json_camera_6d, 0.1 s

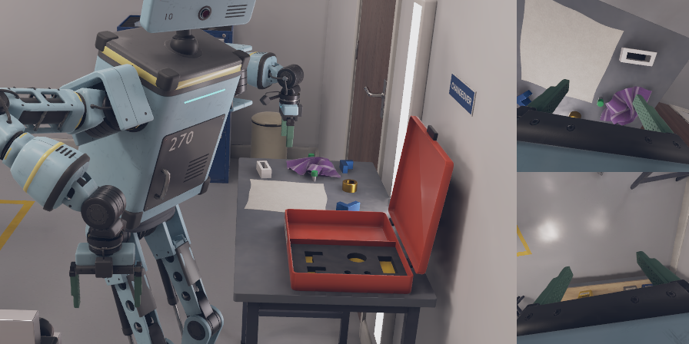R -308 262 1415, -5 93 36, 99 1 11, 110. L 94 -114 2307, -4 94 35, -10 -35 93, 110. Base. Camera 887, 4 -93 -36
{"right": {"position": [-0.308, 0.262, 1.415], "rotation": [-0.096, -0.364, 0.926, 0.994, 0.010, 0.107], "gripper": 0.110}, "left": {"position": [0.094, -0.114, 2.307], "rotation": [-0.994, -0.006, -0.108, -0.099, -0.351, 0.931], "gripper": 0.110}, "base": [0.000, 0.000, 0.000]}

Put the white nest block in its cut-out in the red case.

{"right": {"position": [-0.308, 0.262, 1.415], "rotation": [-0.096, -0.365, 0.926, 0.994, 0.011, 0.108], "gripper": 0.110}, "left": {"position": [0.082, -0.113, 2.321], "rotation": [-0.993, 0.000, -0.122, -0.114, -0.359, 0.926], "gripper": 0.110}, "base": [0.000, 0.000, 0.000]}
